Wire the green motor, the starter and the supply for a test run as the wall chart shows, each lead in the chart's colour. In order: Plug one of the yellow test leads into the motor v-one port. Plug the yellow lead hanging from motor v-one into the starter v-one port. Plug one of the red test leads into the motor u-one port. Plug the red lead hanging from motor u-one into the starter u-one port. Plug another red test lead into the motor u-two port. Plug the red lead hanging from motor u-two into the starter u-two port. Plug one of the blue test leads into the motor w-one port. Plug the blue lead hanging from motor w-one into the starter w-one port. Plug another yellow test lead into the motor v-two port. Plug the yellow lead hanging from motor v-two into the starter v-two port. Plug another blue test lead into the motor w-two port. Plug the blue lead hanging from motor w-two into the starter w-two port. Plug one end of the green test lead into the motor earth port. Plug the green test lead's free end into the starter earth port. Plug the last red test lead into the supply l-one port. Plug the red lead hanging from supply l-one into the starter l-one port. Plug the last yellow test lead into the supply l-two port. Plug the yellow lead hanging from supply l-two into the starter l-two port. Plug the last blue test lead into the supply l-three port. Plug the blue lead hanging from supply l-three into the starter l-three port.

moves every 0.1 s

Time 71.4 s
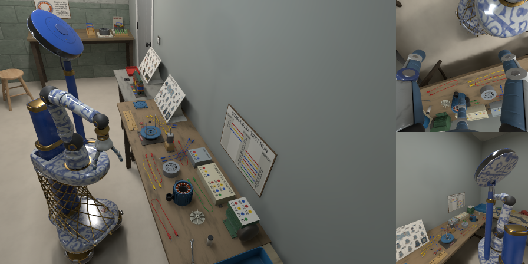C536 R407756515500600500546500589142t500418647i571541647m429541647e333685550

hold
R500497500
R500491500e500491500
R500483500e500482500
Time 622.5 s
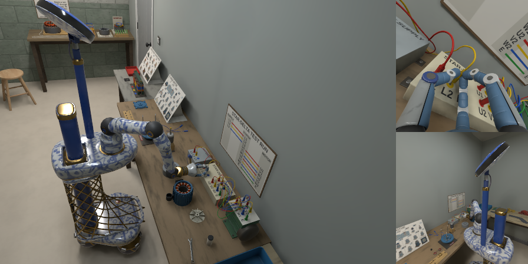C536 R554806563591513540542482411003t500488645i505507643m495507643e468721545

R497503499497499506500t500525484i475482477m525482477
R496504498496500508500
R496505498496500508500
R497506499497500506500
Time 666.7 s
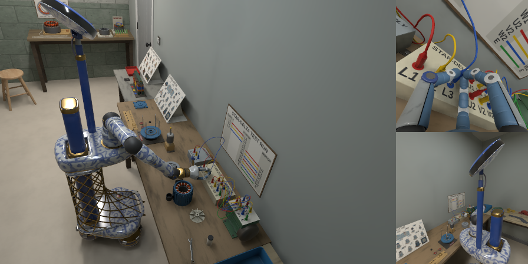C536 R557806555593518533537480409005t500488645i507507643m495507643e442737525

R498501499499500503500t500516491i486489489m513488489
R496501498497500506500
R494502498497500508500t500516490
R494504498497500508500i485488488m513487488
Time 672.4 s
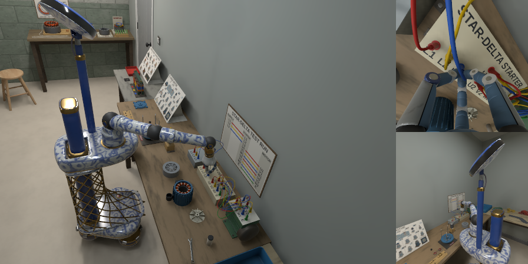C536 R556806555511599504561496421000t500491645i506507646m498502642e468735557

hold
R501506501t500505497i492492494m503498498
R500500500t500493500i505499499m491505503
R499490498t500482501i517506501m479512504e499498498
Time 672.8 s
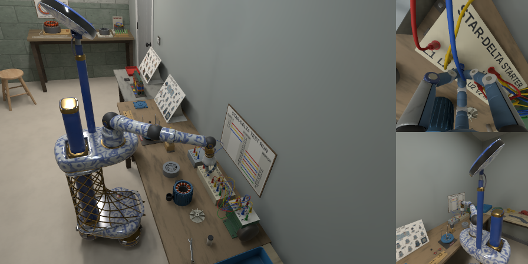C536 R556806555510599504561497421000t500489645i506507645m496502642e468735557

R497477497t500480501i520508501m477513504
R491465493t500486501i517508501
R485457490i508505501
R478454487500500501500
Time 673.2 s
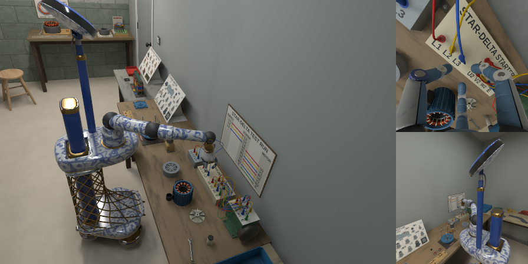C536 R553793553510599503561496421043t500470646i526515646m475514646e465727553

R472455487i501501500e476468479
R468458487500502503500e474470481
R465462486499505504500e474472484
R463464485499507505500
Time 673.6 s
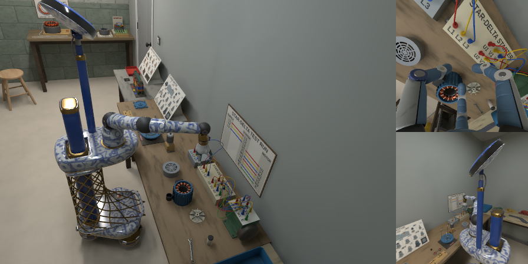C536 R540775547508600502559497419045t500469646i526516646m474515646e453714545

R461467484499508506500
R466473486499507506500
R474480490499506505500
R484488494499504504500
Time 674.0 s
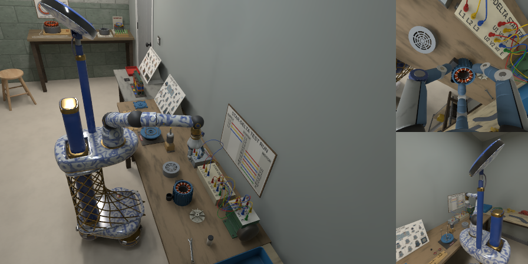C536 R526763542502600500551499414045t500469646i526516646m474515646e443704542

hold
R499499499
hold
hold
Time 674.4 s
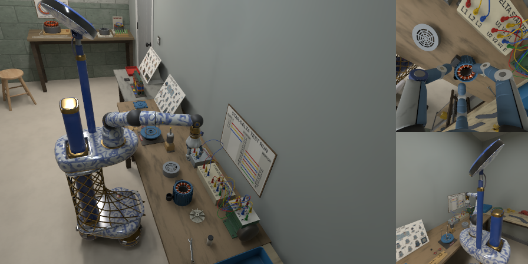C536 R524762541500600500549500413045t500469646i526516646m474515646e443703542

hold
hold
hold
hold
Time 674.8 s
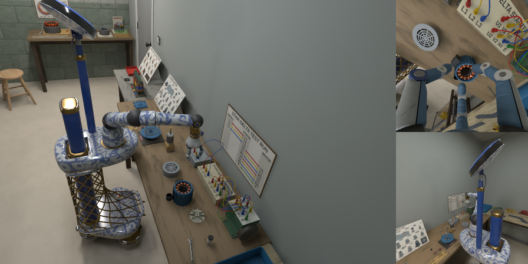C536 R524762541500600500549500413045t500469646i526516646m474515646e443703542

hold
hold
hold
hold
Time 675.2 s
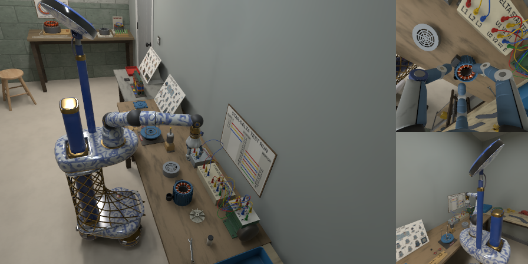C536 R524762541500600500549500413045t500469646i526516646m474515646e443703542

done
